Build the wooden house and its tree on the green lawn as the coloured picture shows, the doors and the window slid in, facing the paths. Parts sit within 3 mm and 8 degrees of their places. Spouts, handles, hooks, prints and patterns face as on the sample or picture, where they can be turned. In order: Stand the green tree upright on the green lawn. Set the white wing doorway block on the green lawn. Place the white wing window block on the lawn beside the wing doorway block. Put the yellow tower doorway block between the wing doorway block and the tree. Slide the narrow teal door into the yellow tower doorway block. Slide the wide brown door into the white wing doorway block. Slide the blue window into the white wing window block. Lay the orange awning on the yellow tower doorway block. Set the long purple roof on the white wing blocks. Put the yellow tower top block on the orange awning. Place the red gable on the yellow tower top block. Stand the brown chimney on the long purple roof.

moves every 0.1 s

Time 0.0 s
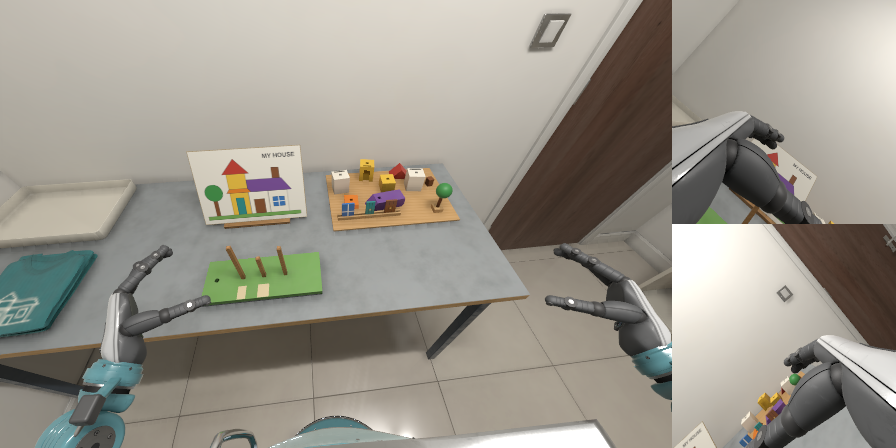C548 R595596307420506560560494580096t515488623i521606624m504606625e585597196 L434594306567501574572525435096t515512623i521394624m504394625e409595185 E495548

hold
E490503
E465511
E433520
E406528
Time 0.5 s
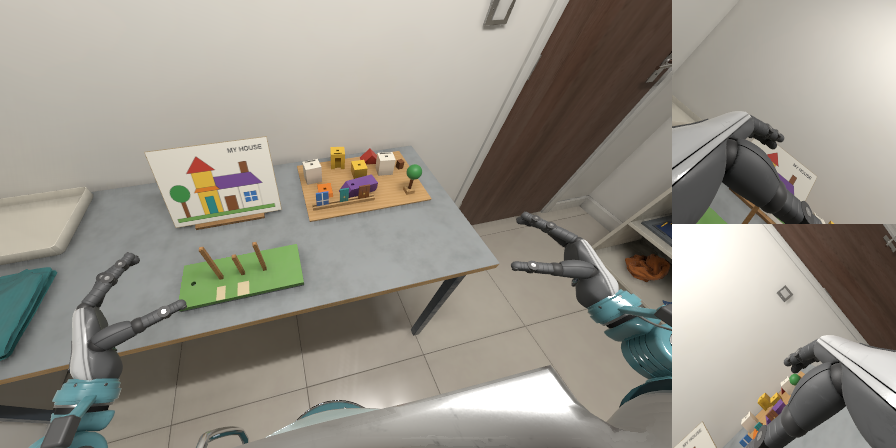C551 R580595324411506545545494589096t515488623i521606624m504606625e590596212 L422593294553501585582525449096t515512623i521394624m504394625e418594171 E485551

E396531
E406528
E435520
hold
hold
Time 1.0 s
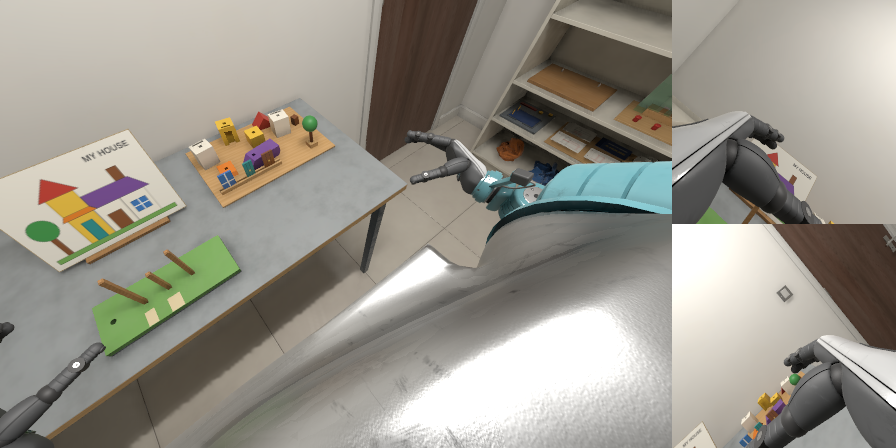C558 R538593350400506508507494600096t515488623i521606624m504606625e591594251 L404591262516501599595525484096t515512623i521394624m504394625e448592147 E462558

hold
hold
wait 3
B501498503
B502494512
B503489522
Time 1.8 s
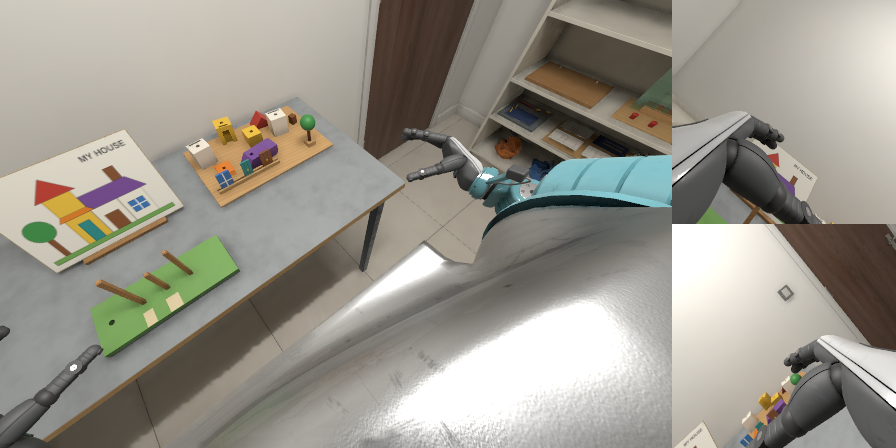C558 R537592350400506507506494600096t515488623i521606624m504606625e591594253 L404591261515500599596525485096t515512623i521394624m504394625e450592146 E462558

B505484533
B507479542
B509474551
B510470559
B511468565
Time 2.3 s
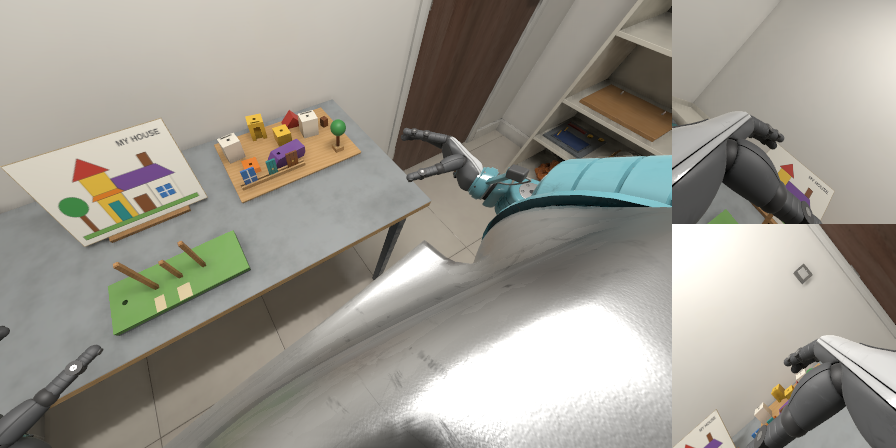C558 R537592350400506507506494600096t515488623i521606624m504606625e590594252 L404591261515501599596525485096t515512623i521394624m504394625e448592146 E462558

B512466570
B514463574
B514462577
B514461578
B514462578
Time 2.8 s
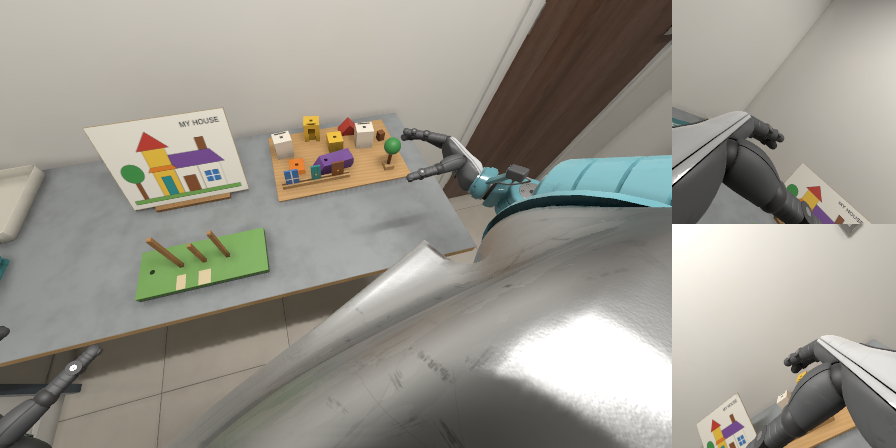C558 R537593350400506507506494600096t515488623i521606624m504606625e590594251 L403591261515501599596525485096t515512623i521394624m504394625e448591146 E462558

B514463576
B513464573
B512466568
B511469562
B510473555
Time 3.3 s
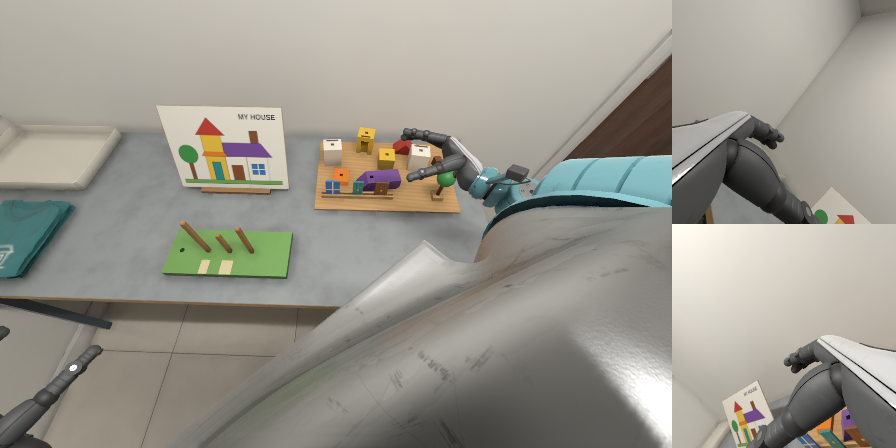C558 R537593350400506507506494600096t515488623i521606624m504606625e590594255 L403591261515501599596525485096t515512623i521394624m504394625e451592146 E462558

B508477547
B506481538
B504486528
B503491517
B501497507
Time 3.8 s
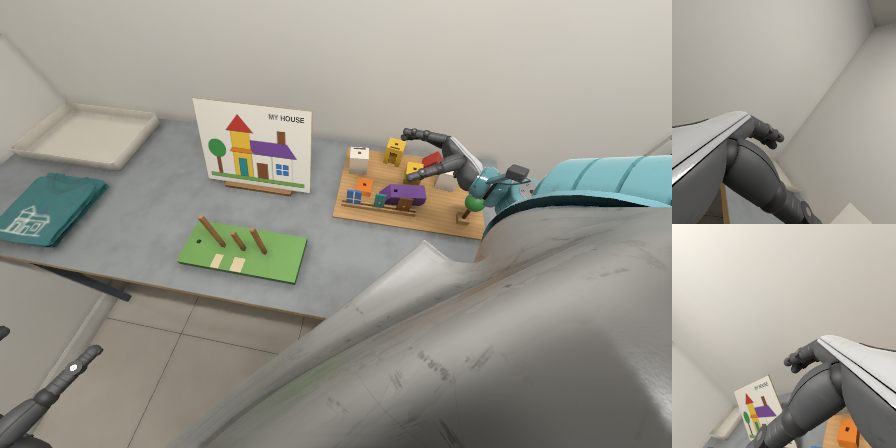C558 R537593350400506507506494600096t515488623i521606624m504606625e590594251 L403591261515501599596525485096t515512623i521394624m504394625e448592146 E462558

hold
hold
hold
hold
hold
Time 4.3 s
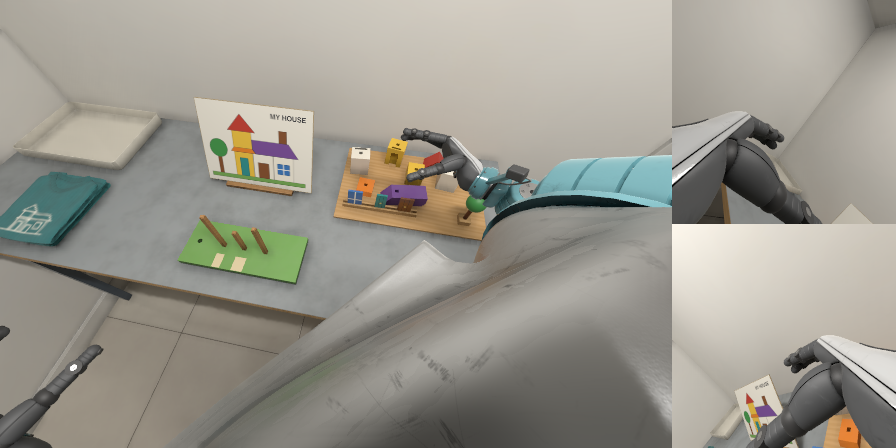C558 R537593350400506507506494600096t515488623i521606624m504606625e590593251 L404591261515501599596525485096t515512623i521394624m504394625e448592146 E462558

hold
hold
R499501500500499499500
R495502499501498498500
R489504497501496495500
R482506494502493492500e503500507
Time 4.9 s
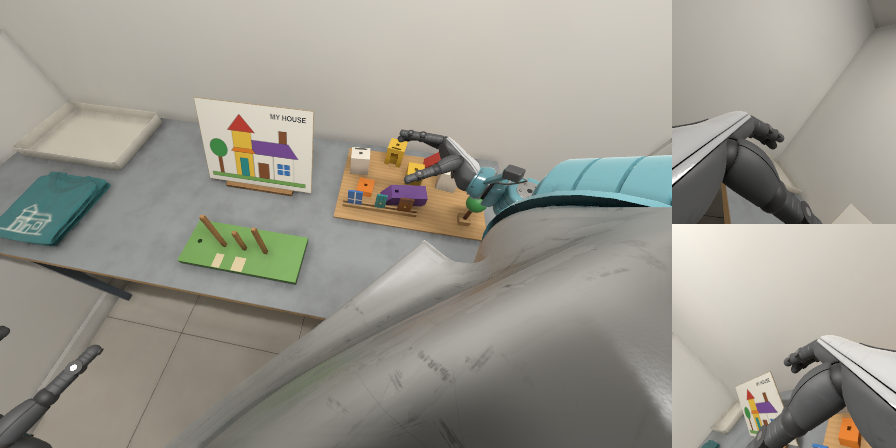C558 R535594349401510504503493600096t515488623i521606624m504606625e591593252 L404591261515501599596525485096t515512623i521394624m504394625e448592146 E462558

R477509492503491489500e503501509
R474511490503489486500e504500512
R472515488504487483500e506498515
R471518486506485480500e507497518
R472521484507484478500e508497519
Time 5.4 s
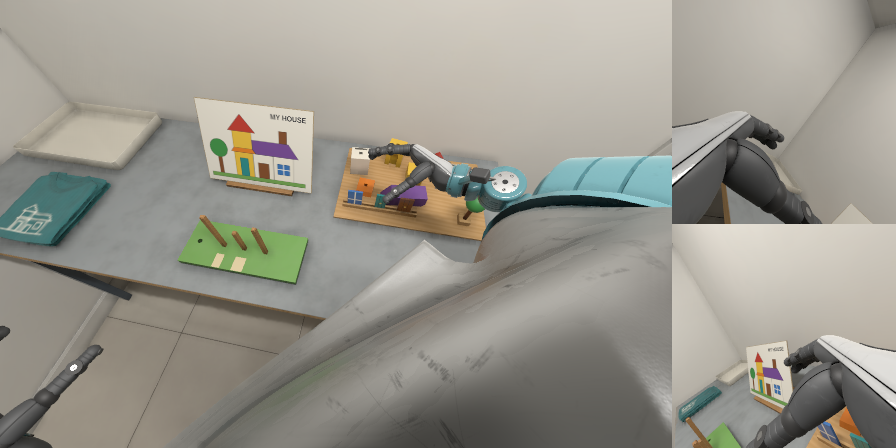C558 R521602343408537484479488597096t515488623i521606624m504606625e594593259 L404591261515501599596525485096t515512623i521394624m504394625e448592146 E462558

R475523483509484476500e509496521
R479524483510484474500e509495522
R484525485512484473500e509494524
R490525488515485472500
R496523492517486471500
